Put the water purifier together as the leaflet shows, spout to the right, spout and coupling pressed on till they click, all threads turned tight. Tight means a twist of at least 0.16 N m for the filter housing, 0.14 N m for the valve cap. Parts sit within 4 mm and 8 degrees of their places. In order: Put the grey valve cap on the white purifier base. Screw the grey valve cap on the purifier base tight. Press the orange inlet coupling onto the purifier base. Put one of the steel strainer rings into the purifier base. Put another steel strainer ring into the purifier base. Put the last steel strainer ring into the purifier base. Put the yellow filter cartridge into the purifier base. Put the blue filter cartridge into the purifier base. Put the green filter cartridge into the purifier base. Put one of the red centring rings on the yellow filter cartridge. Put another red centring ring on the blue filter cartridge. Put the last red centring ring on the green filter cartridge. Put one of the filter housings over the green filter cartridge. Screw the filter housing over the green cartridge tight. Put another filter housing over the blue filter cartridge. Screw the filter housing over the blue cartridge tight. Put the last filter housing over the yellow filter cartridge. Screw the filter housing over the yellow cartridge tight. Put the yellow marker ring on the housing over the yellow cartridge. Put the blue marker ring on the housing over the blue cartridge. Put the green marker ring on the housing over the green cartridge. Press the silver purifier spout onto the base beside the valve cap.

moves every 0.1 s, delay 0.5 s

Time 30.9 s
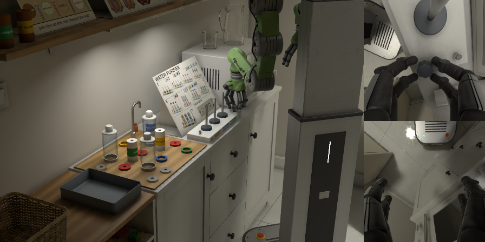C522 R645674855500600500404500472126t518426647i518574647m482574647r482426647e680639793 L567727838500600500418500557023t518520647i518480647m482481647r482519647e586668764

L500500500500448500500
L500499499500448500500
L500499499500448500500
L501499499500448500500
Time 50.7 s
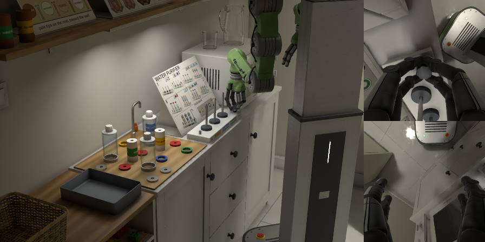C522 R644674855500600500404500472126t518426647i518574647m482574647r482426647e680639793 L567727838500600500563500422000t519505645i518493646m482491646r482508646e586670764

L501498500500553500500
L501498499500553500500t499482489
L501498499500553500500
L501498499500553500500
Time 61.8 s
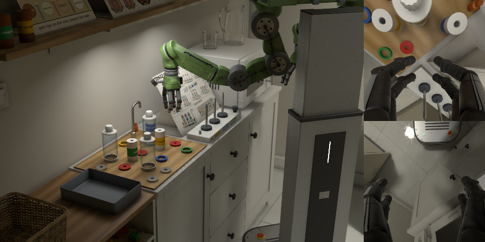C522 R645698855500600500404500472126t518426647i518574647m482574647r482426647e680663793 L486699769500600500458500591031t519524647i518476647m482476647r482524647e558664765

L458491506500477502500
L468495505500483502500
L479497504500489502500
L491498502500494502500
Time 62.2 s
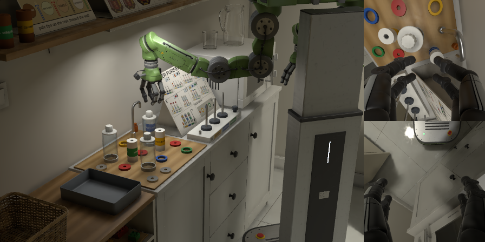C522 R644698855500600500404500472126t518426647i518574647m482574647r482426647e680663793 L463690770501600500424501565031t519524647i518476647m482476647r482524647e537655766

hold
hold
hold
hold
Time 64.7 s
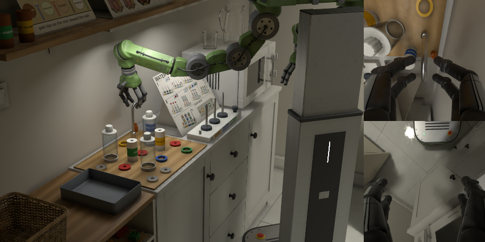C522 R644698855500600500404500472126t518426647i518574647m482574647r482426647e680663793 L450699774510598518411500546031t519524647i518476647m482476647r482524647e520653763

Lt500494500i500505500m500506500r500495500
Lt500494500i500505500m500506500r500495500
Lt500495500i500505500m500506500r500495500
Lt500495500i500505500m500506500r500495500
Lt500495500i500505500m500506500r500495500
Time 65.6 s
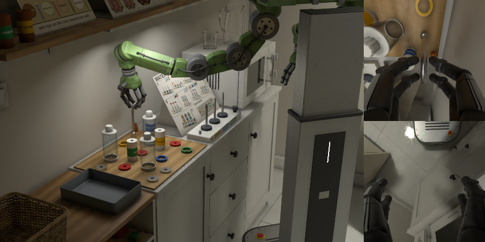C522 R644698855500600500404500472126t518426647i518574647m482574647r482426647e680663793 L450699774509598518411500546012t519513647i518485647m482486647r482515647e520654763

Lt500490495i500515493m500516492r500487493
Lm500515494
Lm500514494
hold
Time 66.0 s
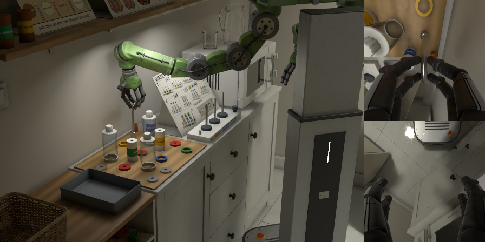C522 R644698855500600500404500472126t518426647i518574647m482574647r482426647e680663793 L450699774509598518411500546009t519511647i518486647m482488648r482513648e520654763

hold
hold
hold
L502498499
L502497499
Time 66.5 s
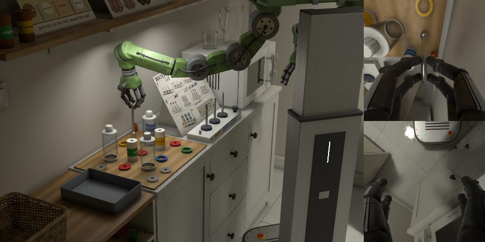C522 R644698855500600500404500472126t518426647i518574647m482574647r482426647e680663793 L450699774509598518411500546006t519510646i518488646m482489647r482512646e520654763

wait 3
L501499500500497500500
L500499500500494500500
L500499500500489500500
L499498500500486500500
L499498500501484500500
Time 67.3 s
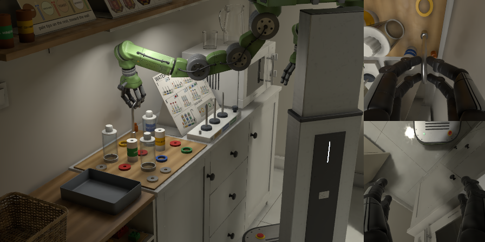C522 R644698855500600500404500472126t518426647i518574647m482574647r482426647e680663793 L451699774509598518411500546006t519510646i518488646m482489647r482512646e520654763

L498498500501483500500
L498499500500483500500
L498499500500483500500
L499499501500483500500
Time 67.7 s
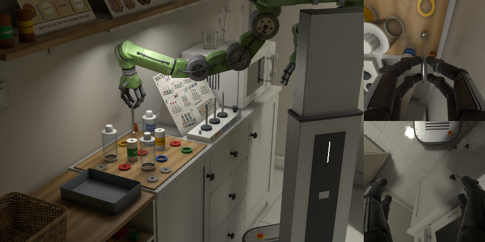C522 R644698855500600500404500472126t518426647i518574647m482574647r482426647e680663793 L450699774507598519406500535006t519510646i518488646m482489647r482512646e521655763

L498499500500483501500
L498498499500483501500
L498498499501483500500
L498499499501483500500
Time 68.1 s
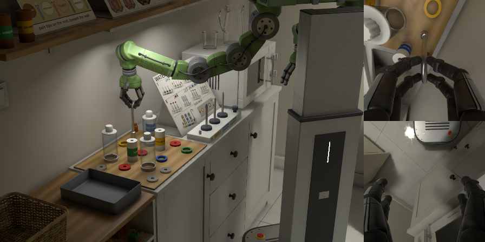C522 R644698855500600500404500472126t518426647i518574647m482574647r482426647e680663793 L448699775502598520401500511006t519510646i518488646m482489647r482512646e522658763

L498499498500483500500
L499499498500484500500
L499498499500484500500
L498498499500483501500
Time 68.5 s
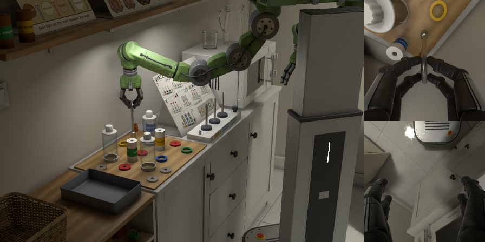C522 R644698855500600500404500472126t518426647i518574647m482574647r482426647e680663793 L447699775496598520402500482006t519510646i518488646m482489647r482512646e523660763

L498499498500483501500
L499499497501483500500
L499498497501483500500
L499498497500483500500
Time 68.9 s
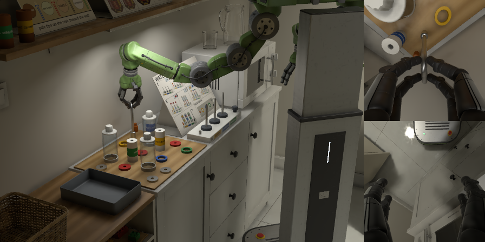C522 R644698855500600500404500472126t518426647i518574647m482574647r482426647e680663793 L445699774492598519408500461006t519510646i518488646m482489647r482512646e524662763

L499499497500483500500
L499499497500483500500
L499499497500484501500
L499499497500484501500
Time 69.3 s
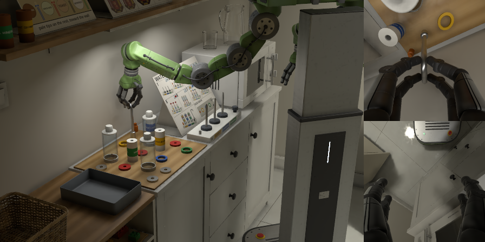C522 R644698855500600500404500472126t518426647i518574647m482574647r482426647e680663793 L444699773487598516423500436006t519510646i518488646m482489647r482512646e525664763

L500499497500483500500
L500498497501484500500
L500498497501485501500
L500499497500488500500
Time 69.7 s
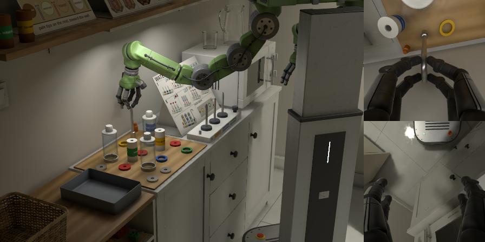C522 R644698855500600500404500472126t518426647i518574647m482574647r482426647e680663793 L443699772484598512439500421006t519510646i518488646m482489647r482512646e526665764

L501499498500492500500
hold
hold
hold
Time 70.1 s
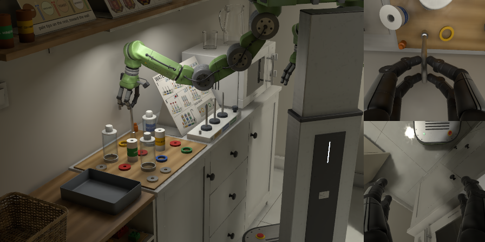C522 R644698855500600500404500472126t518426647i518574647m482574647r482426647e680663793 L442699771481598508462500407006t519510646i518488646m482489647r482512646e526666764

Lt500496498i500507497m500507497r500494497
Lt500499500i500501500m500501500r500499500
Lt500501500i500499500m500499500r500501500
Lt500501500i500498500m500498500r500501500
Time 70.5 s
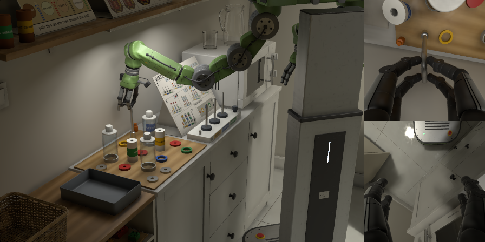C522 R644698855500600500404500472126t518426647i518574647m482574647r482426647e680663793 L442699771480598506469500405007t519511646i518487646m482489647r482513646e526666765

Lt500502500i500498500m500498500r500502500
Lt500503500i500498500m500498500r500502500
Lt500509500i500492500m500492500r500508500
Lt500510500i500491500m500490500r500509500
Lt500508500i500493500
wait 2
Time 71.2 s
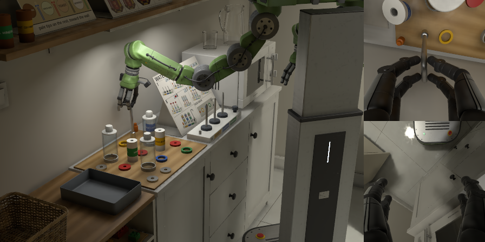C522 R644698855500600500404500472126t518426647i518574647m482574647r482426647e680663793 L442699771480598506469500405013t519513647i518485647m482486647r482515647e526666765

hold
L502494499
L503487499
L504483498499501498500
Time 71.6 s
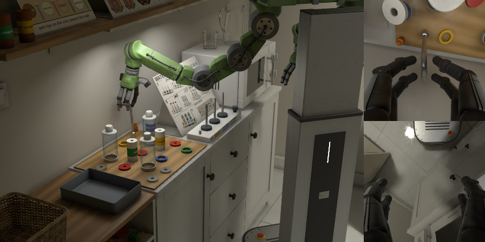C522 R644698855500600500404500472126t518426647i518574647m482574647r482426647e680663793 L442699771480598506469500405030t519523647i518477647m482477647r482523647e526666765

L504484498497503493500
L502487499496505490500
L501490500496506490500
L501493500496505491500
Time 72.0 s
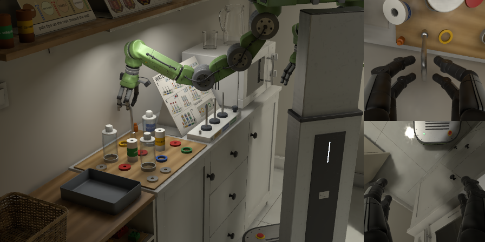C522 R644698855500600500404500472126t518426647i518574647m482574647r482426647e680663793 L443696770480598506469500405032t519524647i518476647m482476647r482524647e526665765

L502494499497504493500
L502495499498502496500
hold
L502499500500500499500
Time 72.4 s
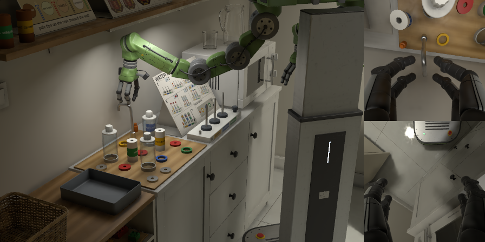C522 R644698855500600500404500472126t518426647i518574647m482574647r482426647e680663793 L443691770492600503463500407032t519524647i518476647m482476647r482524647e520657766

hold
hold
hold
L502499500 B499501500
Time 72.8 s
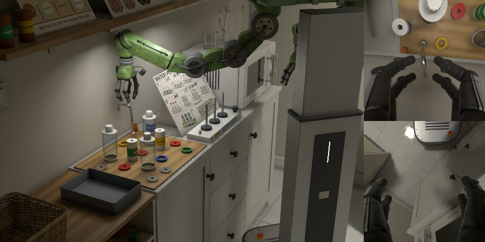C522 R644698855500600500404500472126t518426647i518574647m482574647r482426647e680663793 L444690770499600500460499409032t519524647i518476647m482476647r482524647e517652767

L502499501
L502499502 B498502500
L503498503 B497502500
L504498504 B495503500
L504499504 B495504500
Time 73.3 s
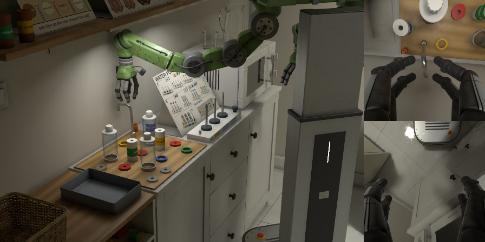C522 R644698855500600500404500472126t518426647i518574647m482574647r482426647e680663793 L444690770500600500460500409032t519524647i518476647m482476647r482524647e517651767

L504499505 B495505500
L504499506 B494505500
L505499508 B493505500
L505499509 B492506500
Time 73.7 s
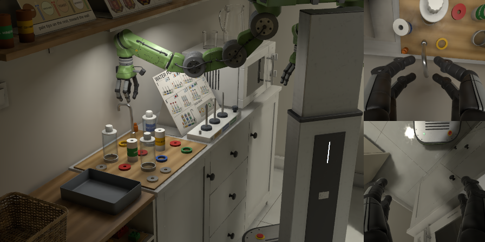C522 R644698853500600500404500472126t518426647i518574647m482574647r482426647e680663791 L444690771500600500460500409032t519524647i518476647m482476647r482524647e517652766

L506499509 B492506500
L506499509 B491507500
L506499510 B490507500
L506498511 B489508500
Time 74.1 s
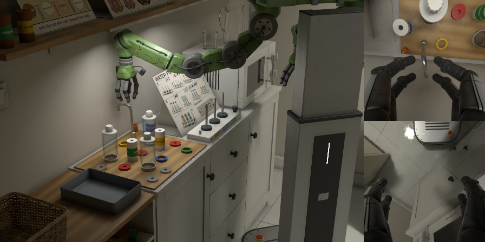C522 R643698851500600500404500472126t518426647i518574647m482574647r482426647e678663788 L444690770500600500460500408032t519524647i518476647m482476647r482524647e516653764

L507499511 B489508500
L507499512 B489509500
L507499513 B489509500
L507499514 B488509500
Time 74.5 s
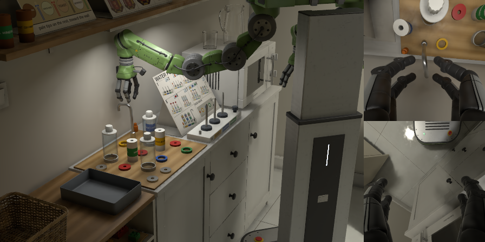C522 R641698846500600500404500472126t518426647i518574647m482574647r482426647e677663783 L444690770500600500460500409032t519524647i518476647m482476647r482524647e516653762

L507499514 B488509500
L508498514 B487510500
L508498514 B487511500
L508499514 B487511500
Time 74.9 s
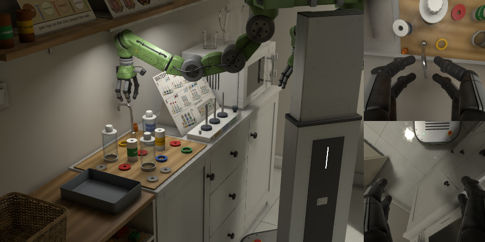C522 R639698840500600500404500472126t518426647i518574647m482574647r482426647e674663778 L444690770500600500460500409032t519524647i518476647m482476647r482524647e515654759

L507499515 B487510500
L508499516 B486510500
L509499516 B486510500
L509499515 B486511500
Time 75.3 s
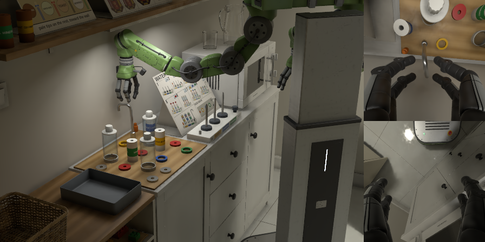C522 R637698835500600500404500472126t518426647i518574647m482574647r482426647e672663771 L444690770500600500460500408032t519524647i518476647m482476647r482524647e514655755

L508498515 B486511500
L507499515 B486511500
L507500515 B486510500
L508499515 B487510500
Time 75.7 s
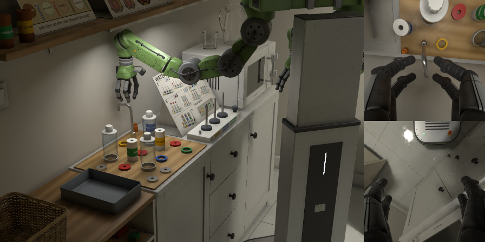C522 R634698828500600500404500472126t518426647i518574647m482574647r482426647e669663764 L444690771500600500460500409032t519524647i518476647m482476647r482524647e514655752

L509498515 B487510500
L509498515 B487511500
L508499514 B487510500
L507499513 B487510500
